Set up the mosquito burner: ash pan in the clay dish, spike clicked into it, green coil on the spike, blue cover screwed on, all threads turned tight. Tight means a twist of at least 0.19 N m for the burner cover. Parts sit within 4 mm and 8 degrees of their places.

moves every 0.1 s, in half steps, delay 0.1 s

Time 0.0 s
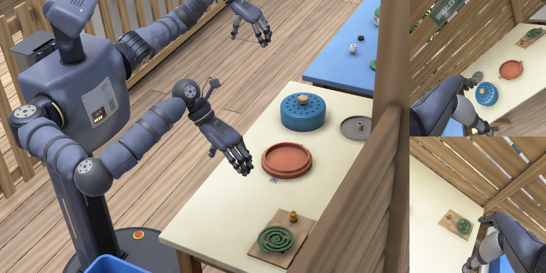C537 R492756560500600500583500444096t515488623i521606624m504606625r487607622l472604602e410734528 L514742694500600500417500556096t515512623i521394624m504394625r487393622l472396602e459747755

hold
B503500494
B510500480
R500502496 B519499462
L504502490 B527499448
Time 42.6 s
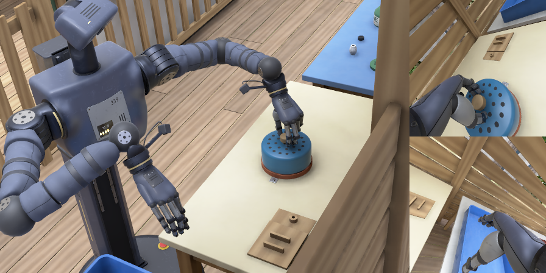C537 R453756514500600500565500424096t515488623i521606624m504606625r487607622l472604602e367736502 L535794627500600500449500586043t515483624i524424626m506424625r490460566l478461559e490765718

L502500499502402499500e538486476
L501502497502406499500
L501500497500416500500t500495500i500505500m500505500
L503500501500432500500
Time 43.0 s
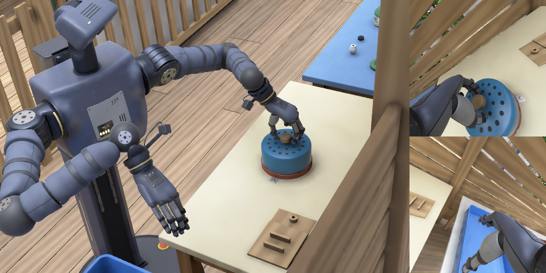C537 R453756514500600500565500424096t515488623i521606624m504606625r487607622l472604602e367736502 L535794626500600500404500529043t515483624i524424626m506424625r490460566l478461559e497764711

L502500504500452500500t500495500i500505500m500505500
L501500502500478500500t500496500i500506500m500505500e517484484
Lt500496500i500506500m500505500
L498500501501504502500t500499500i500506500m501500500
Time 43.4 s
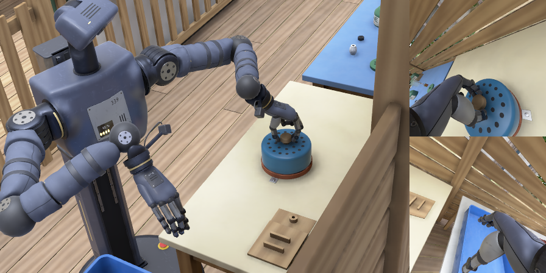C537 R453756514500600500565500424096t515488623i521606624m504606625r487607622l472604602e367736502 L536794627501600500400500493032t515477624i524430626m506430625r490460566l478461559e506756706

L498500501501512502500t501488497i499506498m500506498r500500499e494494511
L497502499500528500500t503470490i498515495m499515494r500500497l501499498e479508524
L497500499500546500500t504460482i497520492m499520491e462542529
L498500501500570500500t503466487i498518494m500517493r500500497l501499497
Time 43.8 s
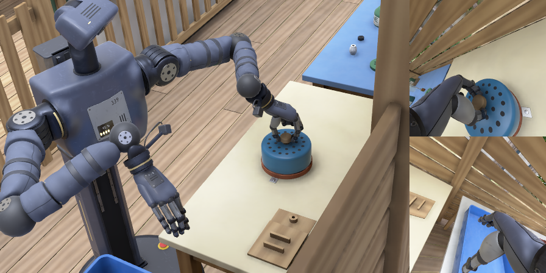C537 R453756514500600500565500424096t515488623i521606624m504606625r487607622l472604602e367736502 L535794627500600500400500508027t516474624i524433625m506432625r490460564l479461558e501758710

L498500501500590500500t503461482i497521492m500520491r500500497
L501500502500598500500t504457479i497523491m499522490l501500498
L500500500500598500500r500500497l500500498
L500498500497598499500l500500498
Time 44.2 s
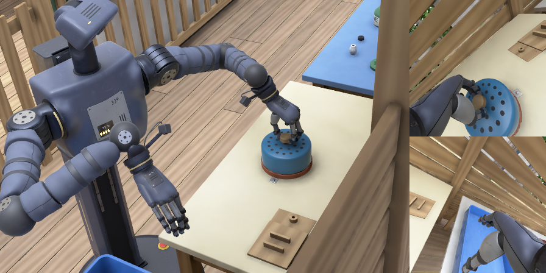C537 R453756514500600500565500424096t515488623i521606624m504606625r487607622l472604602e367736502 L535794627499600501421499562026t516474624i524433625m506432625r490460562l479460556e492767715

L503498501497600499500r500499497l500500498
L502498499500602500500
L501498497500604500500r500499498l500499498
L501498497498596501500e555432475
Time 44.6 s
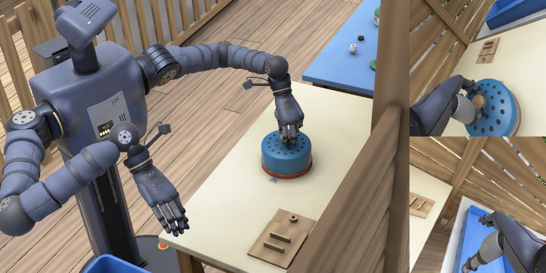C537 R453756514500600500565500424096t515488623i521606624m504606625r487607622l472604602e367736502 L535794627500600501485499599025t517473624i525434625m504432625r490459559l479460553e493765715

L501498497498584501500
L498498496500578500500r500499499l500499499e556376468
L499498498500568500500
L502498499500558500500
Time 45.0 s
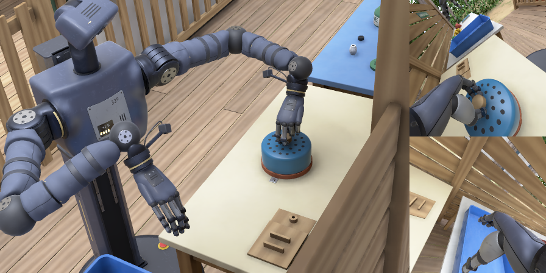C537 R453756514500600500565500424096t515488623i521606624m504606625r487607622l472604602e367736502 L535794627500600500550500587025t517474624i525434625m504433625r490459557l478459552e505745709

L502496499500552500500t502457479r500499499
L501496497500556500500
L499496498500576500500
L499496498500596500500
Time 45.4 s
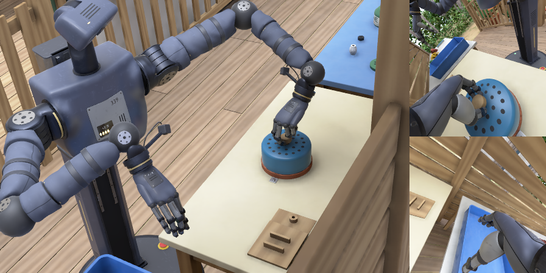C537 R453756514500600500565500424096t515488623i521606624m504606625r487607622l472604602e367736502 L536794627500600500581500558025t517474624i525434625m504433625r490458556l478458551e513720696

L498496496500604500500
L498496496500606500500
L498496496502606499500t500457478e512470417
L497496497502602499500e503464428
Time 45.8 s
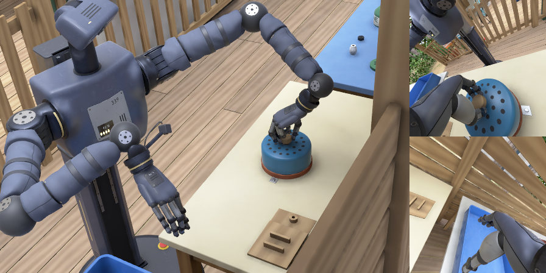C537 R453756514500600500565500424096t515488623i521606624m504606625r487607622l472604602e367736502 L536794627500600499599500486025t517474624i525434625m504433625r490458556l478458551e518714677

L497496497502584499500
L497496499502564499500
L497496499502550499500t496458479i495524491
L498496501502542499500
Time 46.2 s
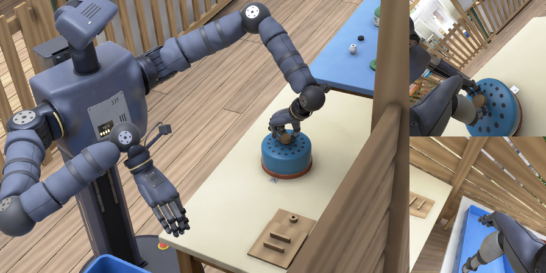C537 R453756514500600500565500424096t515488623i521606624m504606625r487607622l472604602e367736502 L536794627500600499569500428024t523472624i525433625m503434625r490458556l478458551e519708665

L498496501502526499500t492459479m503520490
L497496499502512499500
Lt490459479
Lt489458479m499519491
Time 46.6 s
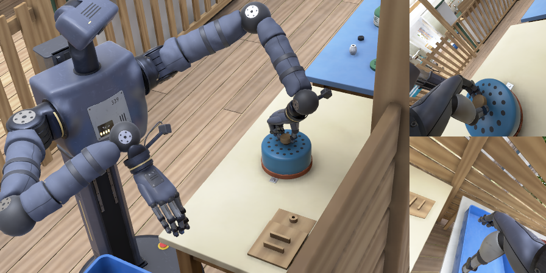C537 R453756514500600500565500424096t515488623i521606624m504606625r487607622l472604602e367736502 L536794627499600500558500418024t524473624i522433625m506434625r490458556l478458551e519708665

hold
Lt488458479i498524491
Lt493466486i499518494m500515494
L497496499501504497500t496488497i500506498m501505498
L497496499501506497500t500501500i499499500m501500500
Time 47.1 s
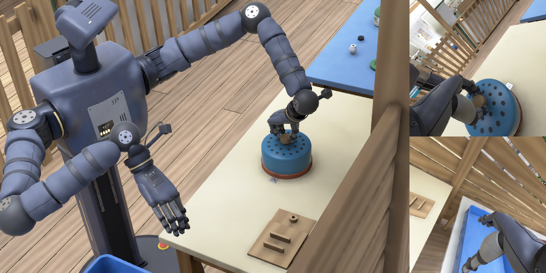C537 R453756514500600500565500424096t515488623i521606624m504606625r487607622l472604602e367736502 L536794627499600500557500418024t523473624i523433625m505433625r490458556l478458551e519708665

L497496499t500502500i499498500m501498500
L499496498500504500500t499503500i499497500m500497500
L500492500t498503500i500497500m500496500
L501486502t495513500i500488500m500488500r500500503l501502502
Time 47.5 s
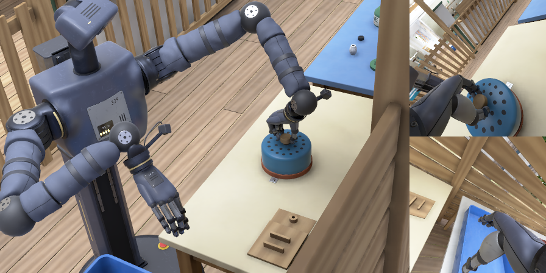C537 R453756514500600500565500424096t515488623i521606624m504606625r487607622l472604602e367736502 L535794626499600499555500416031t524476624i522429625m506431625r490458556l478458551e519707665

L501470502t494519500i501480500m501481500r500501504l500501502
L497452503t494522500i501478500m501478500r500500505l501502505
L484438502t496514500i501488500m501486500r500501504l500500504
L468432502t497507500r500500504l500501502e481466523
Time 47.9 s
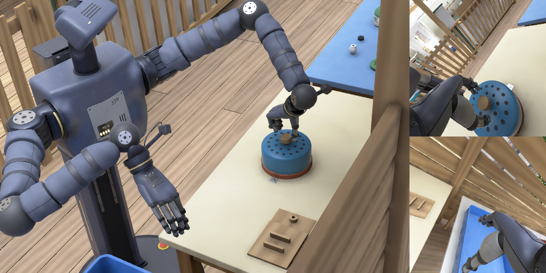C537 R453756514500600500565500424096t515488623i521606624m504606625r487607622l472604602e367736502 L535788626500600499554500416067t518494624i523410626m506412625r490458560l478460554e517705667

L460438503r500500502l500500502
L458450502r500500502
L467466503
L479478502r500501502l500500502
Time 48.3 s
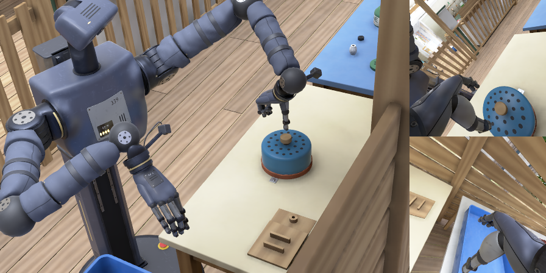C537 R453756514500600500565500424096t515488623i521606624m504606625r487607622l472604602e367736502 L527774627500600499554500416080t515501624i524406626m507406625r490458564l478460557e514699672

L489490500
hold
Ll501500501
hold
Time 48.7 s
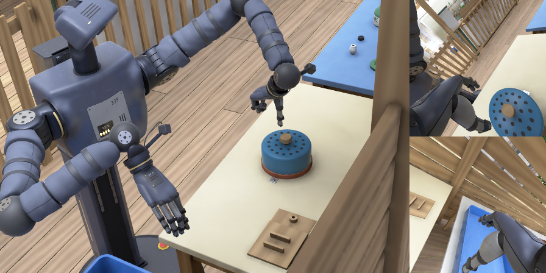C537 R453756514500600500565500424096t515488623i521606624m504606625r487607622l472604602e367736502 L524771627500600500555500416080t515501624i524406626m507406625r490459565l478460559e513698673

hold
hold
hold
hold
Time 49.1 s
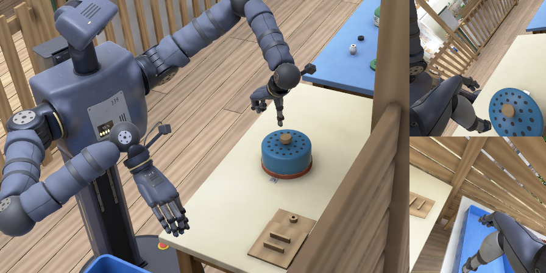C537 R453756514500600500565500424096t515488623i521606624m504606625r487607622l472604602e367736502 L524771627500600500555500416080t515501624i524406626m507406625r490459566l479460560e513698673

hold
hold
hold
hold
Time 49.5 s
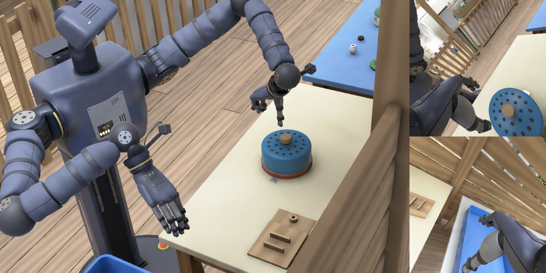C537 R453756514500600500565500424096t515488623i521606624m504606625r487607622l472604602e367736502 L524771627500600500555500416080t515501624i524406626m507406625r490459566l479460560e513698673

done
